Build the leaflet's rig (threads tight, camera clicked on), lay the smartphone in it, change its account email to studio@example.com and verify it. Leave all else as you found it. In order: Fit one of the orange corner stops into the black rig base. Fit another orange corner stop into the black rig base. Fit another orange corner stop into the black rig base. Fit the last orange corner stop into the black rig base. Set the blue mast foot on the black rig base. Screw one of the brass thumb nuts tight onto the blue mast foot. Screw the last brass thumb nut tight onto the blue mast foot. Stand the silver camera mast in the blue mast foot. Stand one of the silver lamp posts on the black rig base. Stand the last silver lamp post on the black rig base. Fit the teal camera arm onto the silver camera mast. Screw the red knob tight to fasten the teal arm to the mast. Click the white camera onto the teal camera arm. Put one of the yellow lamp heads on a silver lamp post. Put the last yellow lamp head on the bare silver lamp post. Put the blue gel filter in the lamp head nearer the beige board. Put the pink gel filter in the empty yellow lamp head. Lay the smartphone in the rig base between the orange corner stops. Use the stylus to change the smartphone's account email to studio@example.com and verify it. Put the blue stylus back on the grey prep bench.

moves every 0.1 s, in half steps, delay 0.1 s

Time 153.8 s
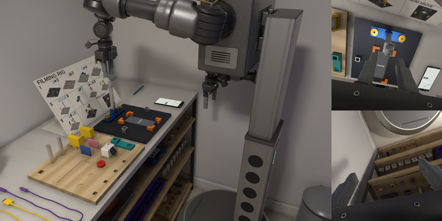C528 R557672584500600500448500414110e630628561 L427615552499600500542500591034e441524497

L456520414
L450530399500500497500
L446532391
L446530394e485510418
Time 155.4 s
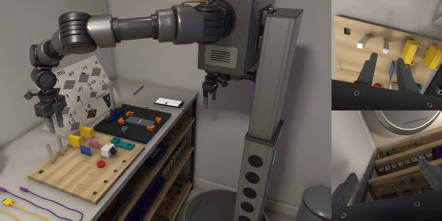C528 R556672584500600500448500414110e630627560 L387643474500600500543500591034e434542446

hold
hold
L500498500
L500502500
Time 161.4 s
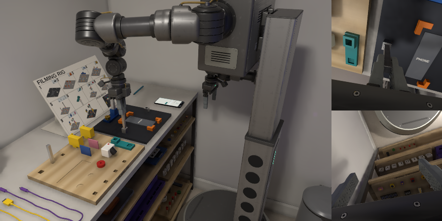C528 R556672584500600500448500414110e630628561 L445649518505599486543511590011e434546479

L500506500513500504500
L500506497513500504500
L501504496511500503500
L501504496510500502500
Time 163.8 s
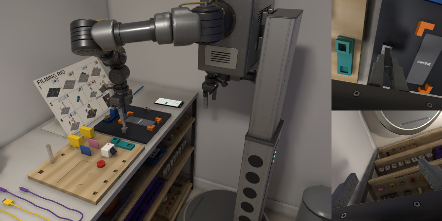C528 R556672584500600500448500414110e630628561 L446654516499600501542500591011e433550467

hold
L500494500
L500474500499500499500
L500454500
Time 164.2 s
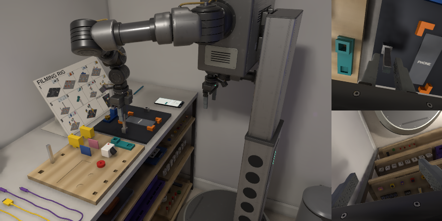C528 R556672584500600500448500414110e630628561 L446654516499600501542500591026e433550467

L500440500500500500500
L497438497501500501508
L486448488
L471464473
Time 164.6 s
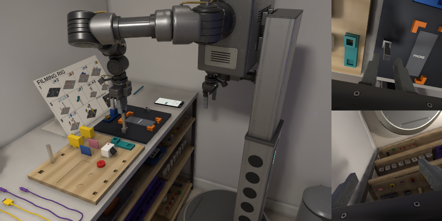C528 R556672584500600500448500414110e630628561 L446643515499600501542500591027e432542464

L449482455499500499500
L426494441e504486441
L415498429e507490435
L411496428e508490434
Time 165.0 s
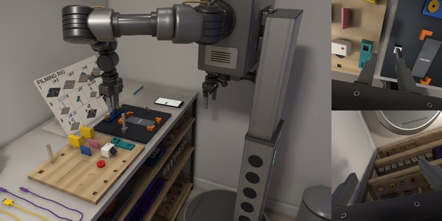C528 R556672584500600500448500414110e630628561 L436638507499600500542500591034e433538454

L410496423e510492438
L410498423e509496449
L407498423e509496461
L410498426
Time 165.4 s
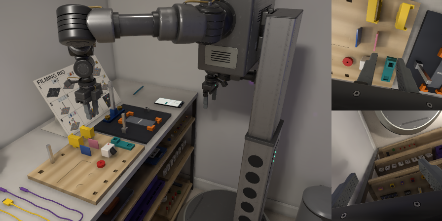C528 R556672584500600500448500414110e630627560 L416637491499600501542500591034e435536441

L408496425499500499500
L408494425
L410496426e497516506
L418502432
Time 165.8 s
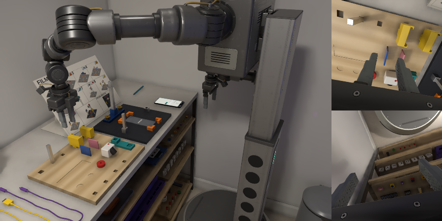C528 R556672584500600500448500414110e630629561 L397636474501600500542499591034e435537438

L433518445
L453532462
L476542481e497544523
L492540494
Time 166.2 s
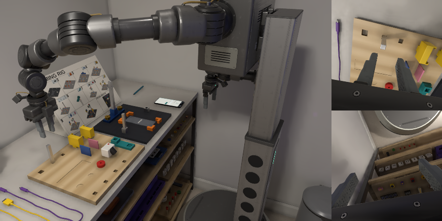C528 R556672584500600500448500414110e630628561 L382639462501600501542499591034e434542443

L499524499
hold
hold
hold
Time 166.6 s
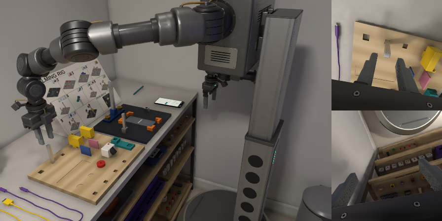C528 R556672584500600500448500414110e630628561 L381645461500600500542500591034e434548445

hold
hold
L500500503
hold
hold
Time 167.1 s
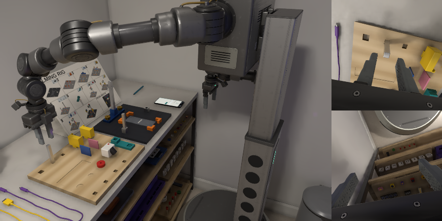C528 R556672584500600500448500414110e630628561 L381645462500600500542500591034e434547445

hold
L501518499
L501534499499498501500
L500542500
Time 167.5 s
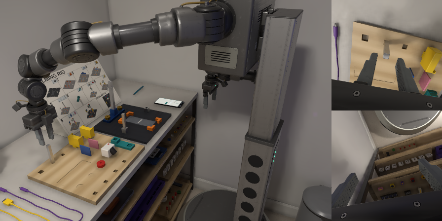C528 R556672584500600500448500414110e630628561 L381647462500600500542500591034e434548445

L499538501
L501538499
L500532500500500500500
L500518500
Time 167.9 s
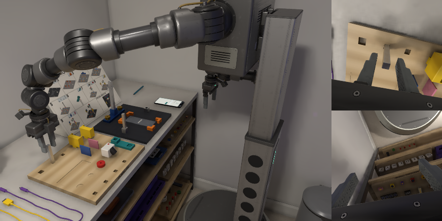C528 R556672584500600500448500414110e630628561 L381656462500600499542501591034e434555448

L500506500
L500500500
L500500500500500500466
hold
hold
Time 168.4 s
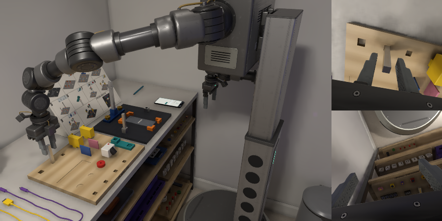C528 R556672584500600500448500414110e630628561 L381657462500600499541501591034e434557450

hold
hold
hold
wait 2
L500480500
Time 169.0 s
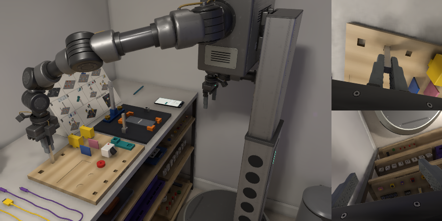C528 R556672584500600500448500414110e630628561 L381657462500600499541500591011e434557450

L501458501
L503438503
L504428504
L518434519
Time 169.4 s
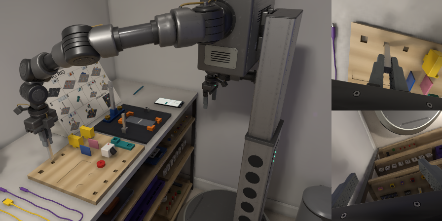C528 R556672584500600500448500414110e630628561 L381648462500600500541501591011e434551446

L533450537499500499500
L553470560497500497500
L565486579
L575490592496500499500
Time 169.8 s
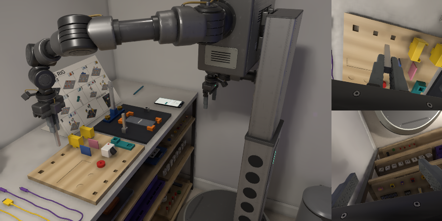C528 R556672584500600500448500414110e630628561 L389639472500600498541501591011e434543442

L579492594
L577492592497500497500
L577492592497500497500e492494549
L577492592497502497500e490492559
